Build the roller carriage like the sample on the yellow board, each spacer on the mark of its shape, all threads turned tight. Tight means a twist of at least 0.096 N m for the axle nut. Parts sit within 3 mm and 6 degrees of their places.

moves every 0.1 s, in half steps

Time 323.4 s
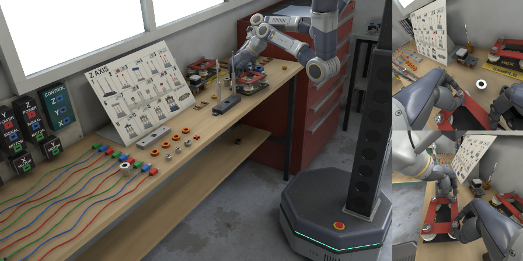C531 R549652643515585449404500472007t514528625i516558626m507543575r490540566l479539559e632615641 L530652625493595530597500523004t516467624i516440626m507456572r490460564l479461558e604622552

R513500500500590500500t502515496i502490496l501500497 L499500497502586501500i502513496m500500497r500500497
R510500498500582500500t503513497m500500497r500500497 L498498499500578500500m500500497r500500497l500500498
R508500497500572500500i502488496m500500497r500500497l501501498 L498498499500566500500t500489497m500500497r500500497l500500498
R506498496499558502500m500500497r500500497l501500498 L498498499502554501500
R504496496499532502500m500500497r500500497l500500498 L501498498502532501500m500500497r500499497l500499498
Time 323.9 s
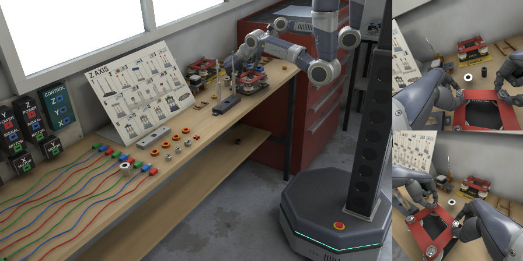C531 R549652643478585452410500543004t514532624i516559626m507543570r490540561l479540556e658622634 L530652625513595528590500457004t515467624i515439626m507456568r491460560l479461554e603622548

hold
Ri502487496m500500497r500501497l500500498
Lm500500497r499499498l500499498
R501498498500496500500t502507498i501492497r500500499 L503498499500494500500t500493498i502509497m500500498r500499499l500499499
R501498498500482500500t500502499i500498499m500500501r500499501l500500501 L503498499500480500500t500498500i500502500m500500501r500500501l500500501
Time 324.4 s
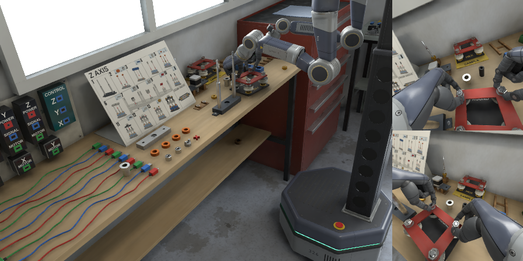C531 R549652643476585453411500546004t514532624i516559626m507544566r490540558l479540553e659622634 L530652625514595528589500454004t515467624i515440626m507456564r490459557l478459552e604622548

R498500499500464500500t500499500i500501500m500500502 L504498497500464500500t500501500i500499500l500501501
R496500500500442500500t500497500i500502500r500500501 L505500498498448499500t500502500i499498500r500501501
R495500502500428500500t500496500i500503500 L505500498500434500500t501504500i500497500
R493500501500418500500 L506500501500424500500t501504500i500497500
R492500498502410501500 L504500500500418500500t501502500i500497499
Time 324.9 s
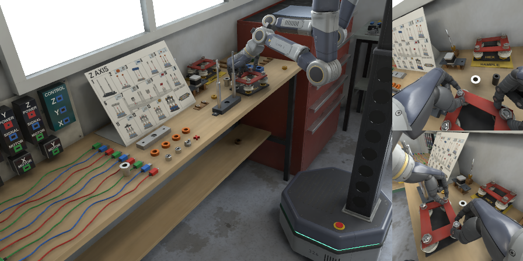C531 R549652643506585447400501490010t515528624i516563626m507544568r490540560l478540554e639617639 L530652624498595531600500506010t515471625i515435627m507456566r490460558l478460553e602622547

R494498499502412501500i500502500r500500501 L505496503500420500500t500501500m500500501r500500501l501500501
R496498498500420500500t500501500m500500501l500500501 L505498503500426500500i500499499m500500502r500500502
R499498497500436500500 L506498501500442500500i500501500m499499503r500499504l500500502e526490582
R501498498500468500500m500500501r500500501 L504498500500470500500m499499504r500500504l500501505
Rt500501500m500500502r500500502l501499502 Lm500500502r500500504l500501504
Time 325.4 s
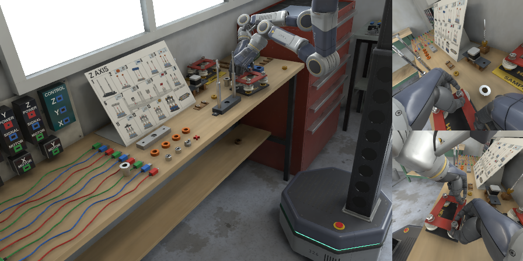C531 R548652643536584460426500433011t515528624i516565626m507544569r490540561l478540555e616603651 L530651625481595525581500559012t515472625i515434626m506455569r491459562l478460555e608620566

R504500496502500501500m499499503l501499503 L502498496500498500500m500500502r500500504l500501504
Rm499499503r500500502l501499504 Lm500500502r499500502
Rm500500502r500500502l500500502 Lr499500502
Ri499500500m500501502r500500502l500500502 Lm500500502
Rr500500502 Lr500500501
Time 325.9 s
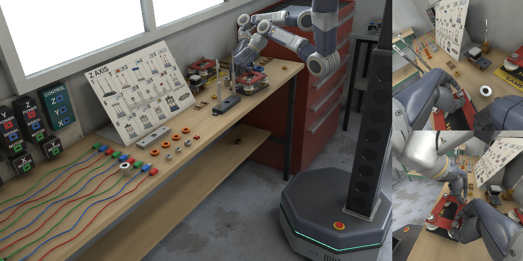C531 R549652643536585461426500433010t515528624i516565626m507543573r490540564l479539559e617603651 L530651625481595525580500560012t515472625i515435626m506455572r490460566l478461559e608620566

Rm500501502 L503502499m500501501
Rm500500501r500501501 L503502499m500501501
Rr500501501
hold
Lm500500501
Rt500502500i500496500 Lt500497500i500504500
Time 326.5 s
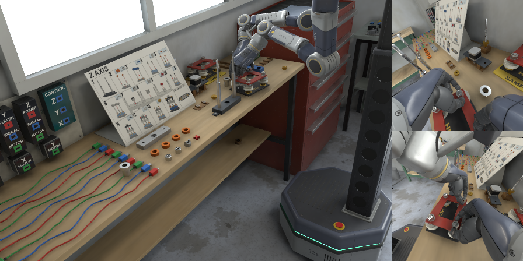C531 R549652643536585461426500433010t515528624i515565626m506543574r490540566l479539560e617603651 L530652625481595525580500560011t515472625i515435626m506456574r490460566l478461559e608620566

R501498498500496500500t501505500i501494500 Lt499495500i500506500
R501498498500494500500t500504500i501493500 Lt499495500i500506500
R500498500500496500500t500499500i501493500 Lt500495500i501505500
Lt501498499i501504499
R503498499500506500500t501506499i501495498 L501500498500508500500t501493498i501508497m500500498r500500499l501499499
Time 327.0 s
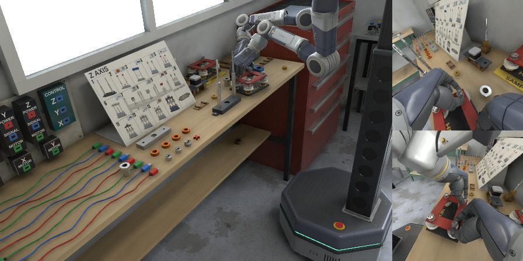C531 R548652643537585462427500431007t515528625i516558627m506543574r490540566l479539560e615602651 L530652625482595525581500559005t515468625i516439626m506456575r490460566l478461559e608620566

R504500500500518500500t501511497i501491496m500500497r500500497l500501498 L501500498500520500500t501489496i502512495m500500497r500500497l501499497
R506500501500542500500t501514497i502488495l501500497 L501498498500540500500t501487496i502512496
R508498502500566500500m500500497r500500497l501501497 L499498497500560500500m500500497r500500497
R511500501500582500500m500500497r500500497l501501497 L499498497500572500500m500500497r500500497l501500498
R512500499500592500500i502489496m500500497 L496498498500580500500t501489497m500500497l501499498
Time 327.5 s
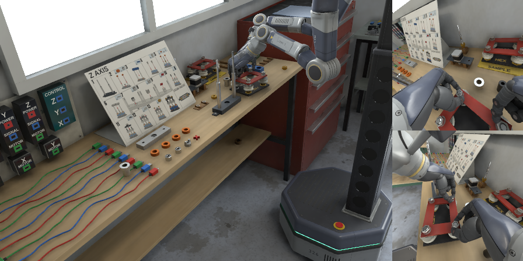C531 R549652643511585448402501481004t514531624i516558626m506544570r490541562l479540556e632615642 L530652625497595530599500512004t516467624i516440626m506456570r490460562l479460556e603622551

R512500499500594500500m500500497r500500497l500500498 L496498498500584500500m500500497r500500497l500500498
R511500496500584500500t503511497m500500497r500500497l500500498 L498498499502576501500m500500497r500500497l500500498
R509500496499574502500 L497498501503566499500
R507498495499554502500m500500497r500501497l500501498 L497498501502550501500m500500497r500499497l500499498
R504498496499526502500 L500498500502524501500
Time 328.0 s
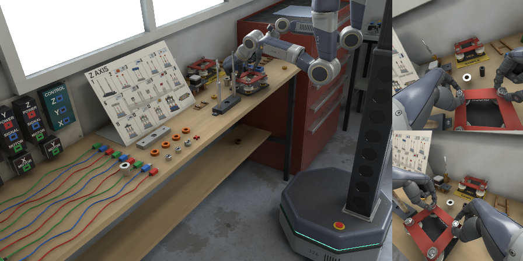C531 R550652643476585453411501546004t514532624i516559626m507544566r491541558l479541553e659622634 L530652625514595528589500454004t516467625i516440626m507456566r490459558l478460553e604622549

Rm500500497l500501498 L503498499
Rm500501498r499501499 L503498499500500500500t500488496m500499498r500499499l500499499
hold
hold
Lm500500499r500499499
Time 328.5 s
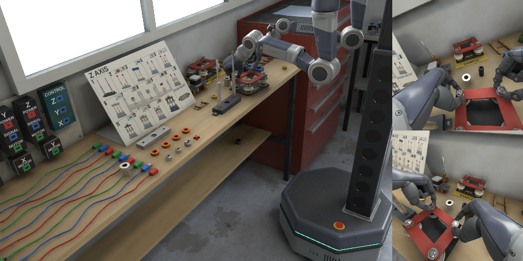C531 R550652643475585453412500547004t514532624i516559626m507545563r490542556l478541551e660622634 L530652625515595527588500453005t515467624i516440626m507455563r490458557l478458551e604622549

L504496497
hold
hold
R499498497500484500500t503507498i501490497r500501499 L504496497500484500500t501492498i501509497
R498500499500466500500t501503499i500497499r500501500e458496494 L505496498500466500500t500497499i500503499
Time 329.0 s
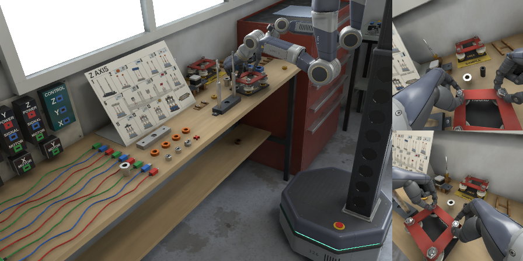C531 R549652643480585451408501539005t514532624i516559626m507545563r490542556l478541551e658622634 L530652625512595528592500461005t514467624i516439626m507455563r490458556l478458551e604622548

R496500498501444498500t500499500i500501500r500499500 L505498498500450500500t500501500i500499500
R495500497503426499500t499498500i500502500r500499500 L505498498500436500500t501502500i500498500
R493500501502416501500t499497500i500503500 L505498498500426500500t501504500i500497500
R493498501499412502500t499497500i500503500 L506500501500420500500t501504500
R493498501499414502500t499497500 L506500501500422500500
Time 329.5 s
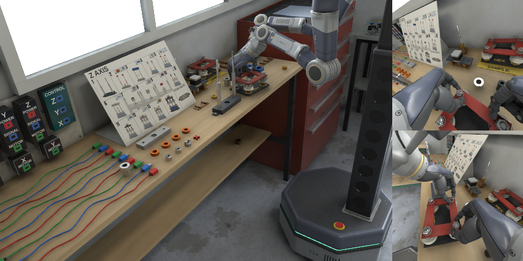C531 R549652643518584450406500467012t514527624i516563626m507545563r490541556l478541551e633615640 L530652625492595530597500525011t515471624i516435626m507455563r490458556l478458551e603622550

R494498499502418501500 L506498501500428500500t500501500e527494588
R498498499502438501500t499500500 L506498501500446500500i500499499m500501503r500501502l500501502
R503498499500472500500t500502500i500502500m500499503r500500503l500499502 L507500499498474499500m500500504r500501504l501502503
Ri500501499m500500504r500499504l500498505 Li499500500m500501503l501503503
Rt501502500i499501499m500499504r500501505l500499504 Lm500501507r500501506l501502503
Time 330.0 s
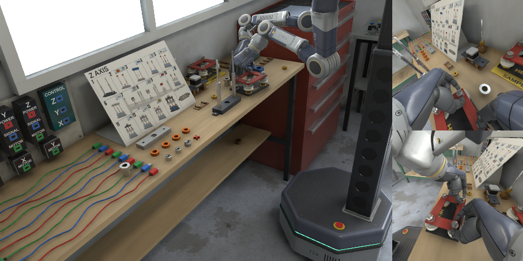C531 R549652643534585459424500435011t514528624i516565625m507544566r490541560l478540554e617604649 L531651625483595526584500554012t515472624i515434626m507456566r490459560l479461554e607621563

Rm500499507r500499505 Ll500500505
Rr500499504l501500502 L500500500r500501505l500499503
Rm499500505r500498503 Lm499500502r500500502l500500503
Ri500499500r500500502l500500502 L499502502m499500502r500500502
Rm500501502r500500502l500500502 Lm500500502
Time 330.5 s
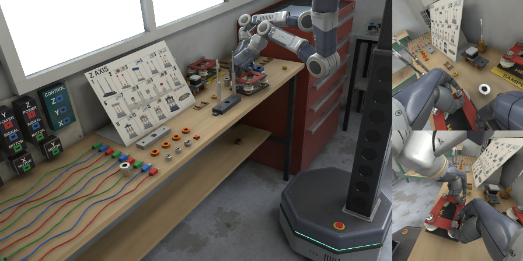C531 R549652643534585459424500436010t514529624i515565625m506543573r490540565l478540557e617604649 L530652625483595526584500554011t515472624i515435626m506457573r490460566l479461559e607621564

hold
hold
Rt500505500i500496500l501499501 L501500498500498500500t500496500i501507499
R501500498 L501500498500494500500
Rt500505500i500496500 Lt500496500i501506500
Rt500500499i500496500 L503498499500500500500t500496500i500499500
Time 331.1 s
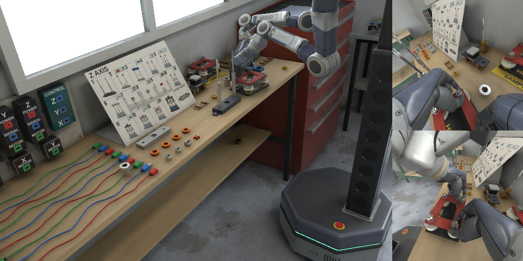C531 R549652643534585459424500436007t515530625i515561625m507544574r490540566l479539559e617604649 L530652625483595525583500556006t515469624i516439626m507457574r490460566l479461559e608620565

R503498499500508500500t500499499i500496500 L501498498500510500500t500498500i500503499
R504498497500522500500i500495500 L501500498500524500500t501495498i501508497m500500499r500500499l500499499
R505500498502550501500t501505499i501498499 L499500497502546501500t501491497i502512496m500500497r500500497l501500497
R509500500500576500500t501510498i501495498m500500498r500501498l500501499 L499498497502568501500t500490496i502512496l501499497
R513500500500588500500t502515497i501492497m500500497r500500497l500500497 L499498497500580500500m500500497r500500497
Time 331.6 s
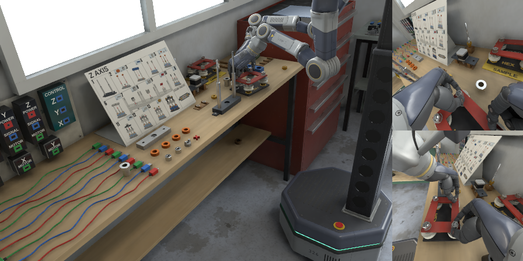C531 R549652643518585450406500467006t514530624i516558625m507544574r490540566l479539559e630613642 L530652625492595530597500525004t516468624i516440625m507457572r491460564l479461557e604622552

R512500499500592500500i501491497l501500497 L498498499500584500500t500490497m500500497r500500497l501500498
R510500498500586500500i502490497m500500497r500500497l501500497 L498498499500578500500m500500497l500500498
R509500496500578500500t504512497m500500497r500500497 L496498498502570501500m500500497r499500497l500500498
R509500496499566502500i502489496m500500497r500500497l500500498 L496498498502558501500
R504498496498538504500t503511497m500500497r500500497l500500498 L498496499502534501500m500500497r500499497l500499498
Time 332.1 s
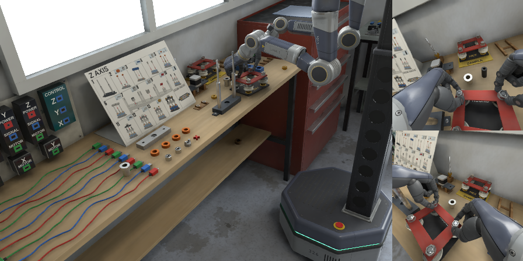C531 R550652643478585452409501542004t514533624i516560626m507544569r490540561l479539555e658622634 L530652625513595528590500457004t516468624i516440625m507456567r490460560l479460554e604622548

hold
Rt503510497m500500497r500501497l500501498 Lm500500497r500499498l500499498
hold
R499498497500496500500t502507498i501492497 L501498498500496500500t500493498i501507498
R499498497500484500500t501502499i500498499m500500501r500499501l500499501 L502498496500482500500t500498499i500502499m500500501
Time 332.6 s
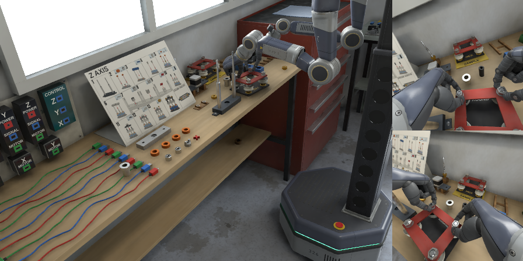C531 R549652643476585453411500546004t514532624i516559625m507544566r491541558l479540552e659622634 L530652625514595527589500454005t516468624i516441625m507456564r490459557l478459552e604622549

R498498499501466498500t500499500i500501500m500500502 L504498497500466500500t500501500i500499500r500500501l500500501
R496500498501446498500t500498500i500502500 L504500497500450500500t500502500i500498500
R496500500500432500500t500497500i500503500 L505500498500436500500i500498500
R493500501500422500500 L507500499500426500500
R491500500500412500500 L506498501500418500500t501501500
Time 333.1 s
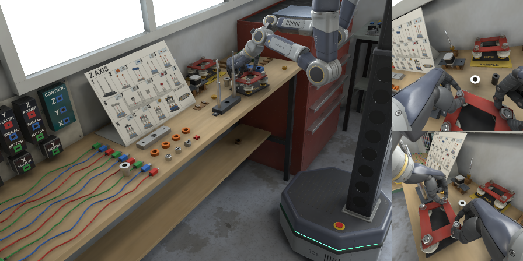C531 R549652643504585447400501494009t515529624i516563625m507544568r491539559l479539553e640618637 L530652624499595531600500503009t515470624i516438625m507456565r490459558l478459553e602622547

R494498499499412502500t499499500 L505498503500416500500e522500585
R496498500501418503500 L507500504500422500500
R497498496502430501500 L508500502499436497500
R502498496502462501500i500501500r500500501 L504498500498462499500t500499500i500499500m500500502r500500502l500500501
R504500497500490500500t501501500m500500502r500500503l500500502
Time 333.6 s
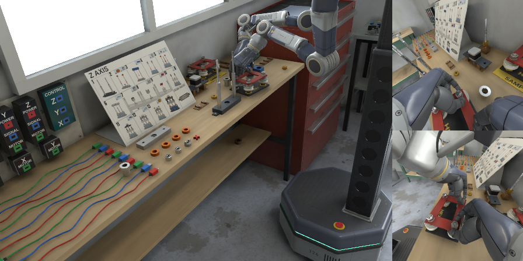C531 R548652643535585460425500433011t514528624i516564625m507544568r491539559l479539553e616603650 L530652625481595524579500561009t516471624i516437625m507456566r490459559l478459553e608620567

Ri499501500r500500503 Lt499500500i499498500r500500503l500500502
Rm499501503l500501504 Lm500500502r500500503l501502503
R501498498502500501500m499500502r500500502l501500504 Lr500500503l501502503
Rm500499505r499501504 Lm499500507r500501505l501501504
R501500498t500505500i500495500m500499504l500500502 Lt500496500i501504500l500500504
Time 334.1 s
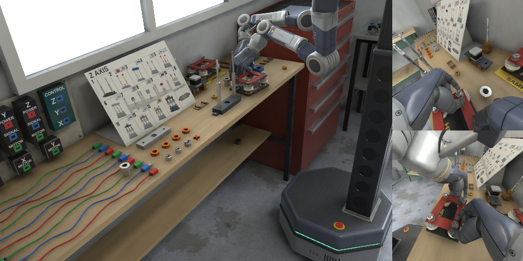C531 R549652643535585461426500433010t515529624i515565625m506544571r490539564l479539558e616603650 L530652625481595524579501562010t515471624i515435625m507457570r490459564l479461557e608620567

Rl500500501 L504500497
Rt501502500i501495500r500500501 Li501504500l500500501
Rt501499500i501495500 L502498496t500497500i500502500
R501498498500506500500i501495500 L502498496502506501500i500503499r500500499
R503498499500516500500t500505499i500497499 L501500498500516500500t500494498i500507498m500500497r500500498l500500498
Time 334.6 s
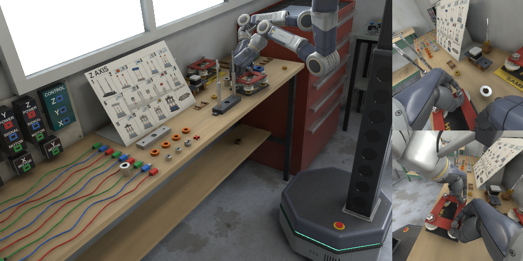C531 R548652643535585460425500434007t515529625i516559626m506544574r490540566l479539560e617604650 L530652625481595525580500560006t515468624i516438625m506456574r490460566l479461560e607620566

R507500499500538500500t501511497i501494497m500500498r500500498l500500498 L499500497500536500500t500490496i501511496r500500497l501500497
R509500500500564500500t501515496i501491496m500500497r500500497l501500497e573556449 L498498495500560500500m500500497r500500497
R511500501500582500500 L497498496500578500500t500489497m500500497r500500497l501499497
R512500499500590500500t502512497m500500497r500500497l501501497 L497498496501586498500m500500497r500500497
R510500498500590500500i502490497m500500497r500500497 L497498496503584499500m500500497r500500497l500500498
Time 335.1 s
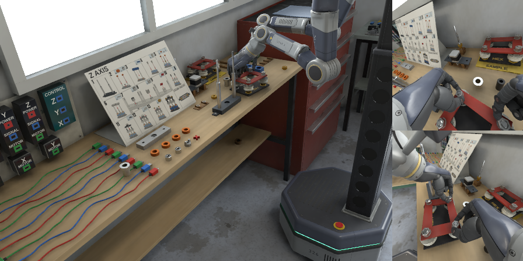C531 R549652643505585448400501490004t513532624i516559625m506544571r490540563l479539556e639617637 L530652625499595530600499505004t516467624i516440625m506456570r490460562l479460555e603622548

R510500498498580499500t504511497m500500497l500500498 L496498498502574501500m500500497r500500497l500500498
R508500497499572502500i502489496m500500497r500500497l500500498 L498498499502568501500
R506498496499558502500 L497498501502554501500i502510497m500500497r500499497l500499498
R504498497499530502500m500500497r500501497l500501498 L498496499502528501500
R501498498 Lm500500497l500499498
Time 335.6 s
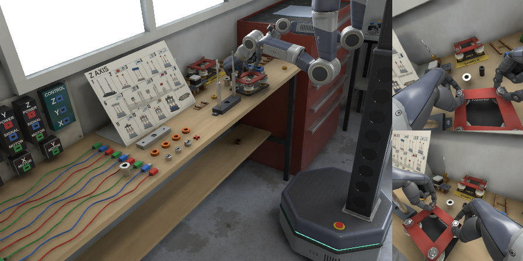C531 R550652643476585453411500546004t514533624i516560625m506544567r490540559l479540553e660622634 L530652625515595528589500453004t516467624i516440625m506456566r491460558l479459553e604622549

Rm500500497l500501498 Lr499499499
L501498498500500500500
Rm500501498r500501499l500501499 Lm500499499r499499499l500499499
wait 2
Rm500500499r499501499 Lr500498499
R502496496 L501496498
R502494496 L502494496
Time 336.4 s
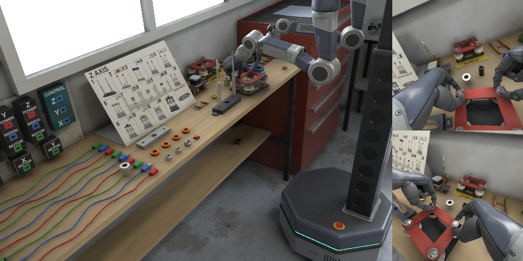C531 R550652643476585453412500547004t514533624i516560625m506545563r490542556l478542551e660622634 L530652625515595527588500453005t516467624i516440625m506455563r490457556l478458551e604622549

hold
hold
hold
R501496498500486500500t503506499i501493498r500501500 L504496497500484500500t500493498i501506498
R498498499500466500500t500501500i500499500r500501500 L504496497500466500500t500499500i500501500
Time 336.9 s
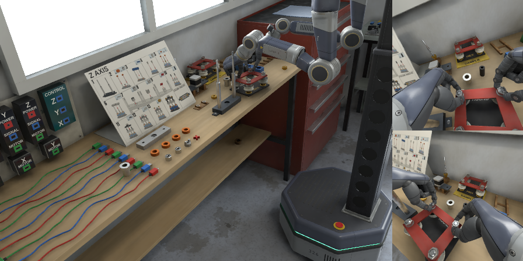C531 R550652643478585452410501543005t514533624i516560625m506545563r490542556l478542551e658622634 L530652624514595528591499458005t515467624i516440625m506455563r490457555l478458551e604621547

R496498500500446500500t500499500i500501500r500499500 L505498498500450500500t501501500i500499500
R494498499500432500500t500498500i500502500r500499500 L505498498500438500500t501503500i500498500
R494500499500422500500t500498500i500502500 L505500498500428500500
R494500499502414501500 L506500501500420500500
R494498499502414501500i500501500 L505498503499418502500e519502577
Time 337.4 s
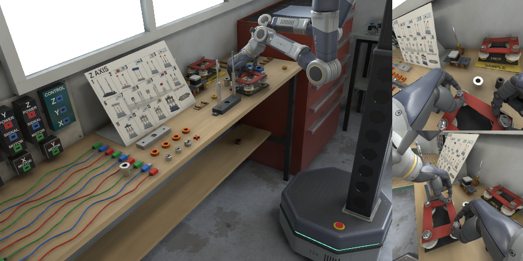C531 R549652642512585448403500478010t515529625i516563626m506545563r490542556l478542551e634615640 L530652624495595531598500517010t516471624i516437625m506455563r490457555l478458551e603622549

R494498499502416501500t499500499 L506498501499422502500
R496498498500432500500 L508500502498438499500
R501498498500466500500 L504500500498466499500m500500502r500501502l500501501
hold
Rt500501500i500501500m500500502r500500501l500499501
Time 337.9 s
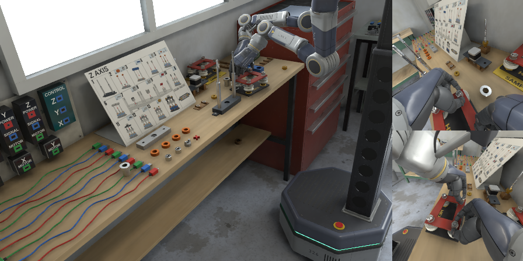C531 R548651643534585459424500435010t514529624i516563626m506545563r490542556l478542551e617604649 L530651625481595525581501559010t516471624i516437625m506455564r490458557l478459551e607621565

Rt501500501r500498503l500500503 Li499499500m500502504r500501504l501502502
Ri499501500m500499507r500499506l501498505 Ll501502503
Rm500499504r500499504l501499503 L500500500r500502503
R502502501m500497505r500500503l500500502 L500502500t499501500m500500504r500501503
Rm500498504r500500502l501499503 Lm500499505r500501504l500500502
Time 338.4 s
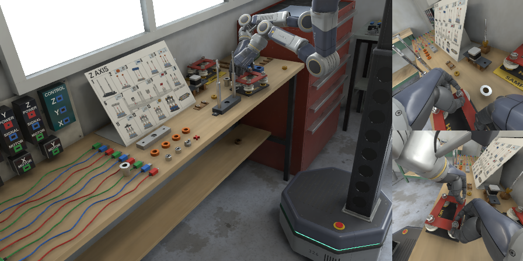C531 R548652643534585459424500436010t515529625i515564626m507543569r490540562l478540556e617604649 L530652625482595525581501558009t516471624i515436625m506457569r490460561l478461554e607620565

L503500499r500499503
Rr500500502l501499503 Lm500500502r500500502
Rm500501501r500500502 Lm500500502r500500502l500500502
Rt500503500i500497500m500502503r500500502 Lt500498500i500502500l501500504
R501498498500498500500t500506500i500494500r500500502 Lt500496500i500504500
L502498496t500496500i500504500
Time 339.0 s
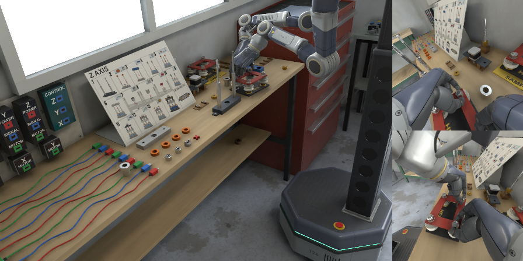C531 R549652643535585459424500435007t515530625i515562626m507543574r490540565l479539559e617604649 L530652625482595525581501558008t515470624i515437625m506457574r490460566l479461559e607620565

Rt500501500i501494500 Lt500496500
Rt501504499i501497499 Lt500496500i500499500
R503498499500508500500t501508498i501493498m500500498r500500499l500500499 L501500498500508500500t500497499i500504499l500500499
R503500499500520500500t501513496i501490496m500500497r500500497l500500497 L501500498500520500500t500494498i501509498m500500498r500500498l500500498
R504500500502544501500t501514496i502488496m500500497 L499498497500542500500t501490497i502513496m500500497r500500497l500500497
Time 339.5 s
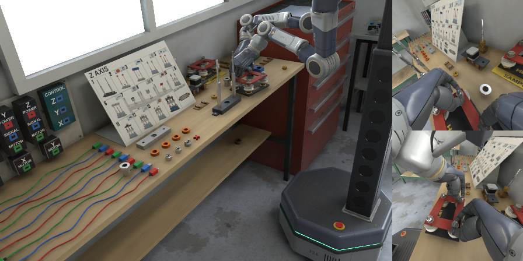C531 R549652643532585457420500441004t515532625i516559626m507544573r490540565l479539558e619606648 L530652624484595526585500552005t516467624i515439626m506457574r490460566l479461559e606621562

R506500501502570501500m500500497r500500497 L499498497501566498500m500500497r500500497
R509500500500586500500m500500497r500500497l501501498 L499500497503580499500t500489497i502512496m500500497r500500497l501500497
R511500501498594499500m500500497l501501498 L498500499502586501500m500500497r500500497
R512500499500588500500m500500497r500500497l501501498 L498500499500582500500m500500497r500500497l501499498
R510500498500578500500t503513496m500500497r500500497l500500498 L498500499500572500500m500500497r500500497l500500498
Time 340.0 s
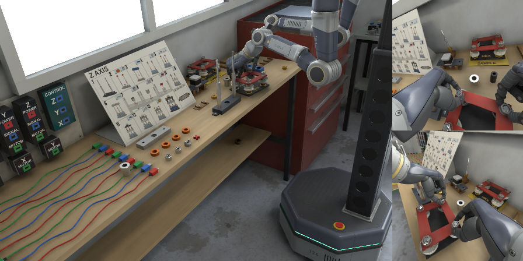C531 R549652643494585448401501514004t513533624i516559626m507544568r490540561l479540555e648620635 L530652624506595530598500483004t516466624i516439625m507456569r490460561l479461555e602621545

R508500497499570502500 L498498499502562501500
R506498496499544502500t504512497m500500497r500501497l500500498 L498498499502540501500m500500497r500499497l500500498
R504498497499516502500 L500498500502516501500
Rm500500497l500501498 Lm500500497l500499498
R501498498
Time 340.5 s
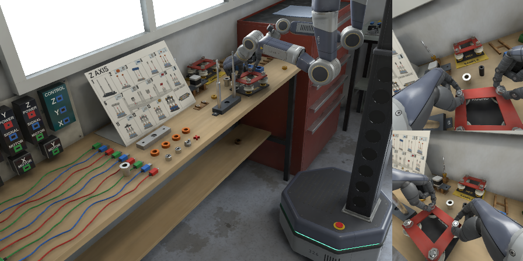C531 R549652643476585453412500547004t514533625i516560626m507544564r490541557l478541552e660622634 L530652624514595528588500453004t516467624i516440625m507456565r490459557l479460552e604622548

Rm500501498r500501499l500501499 Lm500499498r499499499l500499499
hold
hold
Rt504512496r499502499 L504496497r500498499l500499499
hold
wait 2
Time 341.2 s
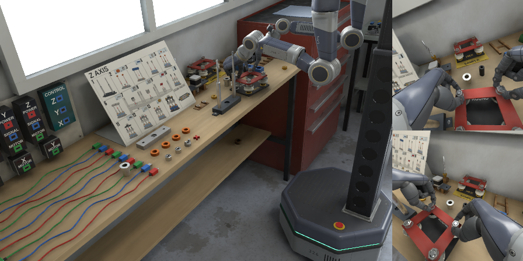C531 R549652643476585453411501546004t514533624i516560626m507545563r490543556l478542551e660622634 L530652624514595528588500453004t515467624i516440625m507455563r490457556l478458551e604622547

R501498498500486500500t503507498i501492497 L503496499500486500500t500494498i501507498
R498498499500468500500t500501500i500499500 L504498497498468499500t500499500i500501500
R496500500500446500500t500499500i500501500 L505498498498448499500t501501500i500499500
R494500499500428500500t500498500i500502500 L505498498500434500500t501503500i500498500
R494500499500418500500t500497500i500503500 L505500498500424500500t501503500i500497500
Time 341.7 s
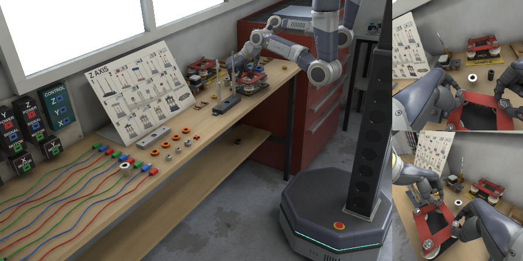C531 R549652642496585447400501509007t515531625i516562626m507545563r490543556l478542551e646620636 L530652624504595530599500488007t515468624i515437626m507455563r490457556l478458550e602621545

R494498499502412501500t499496500i500503500 L504500500500418500500
R494498499501412503500 L505498503502420501500
R494498499500416500500 L505498503500424500500m500500501r500500501l500500501
R497498496500436500500 L504498500498440499500m500499503r500501502l500500503
R501498498502470501500t500501500i499501500m500499505r500498504l500499504 L504498500500470500500t500501500m500500504r500502506l500501503
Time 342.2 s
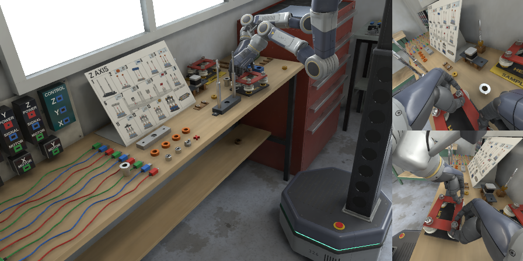C531 R548652643533584458422500438013t514527625i516565626m507545563r490543556l478542551e618605649 L530652624483595526584500555011t515471624i515435626m507455564r490457557l478458552e605621562

R504500497502492501500t500502500m500499506r500499504l500499503 Lm499500505r500501504l501502505
Ri499500499r500498507l501498506 Lm499502507r500502506l501501503
Rr500500504l501499503 Lm500500504r500501505l501502504
Rm499500502r500500504l500500503 Lm500500502r500502503
Rr500500502l500500502 Lm500500502r500500502l500501503
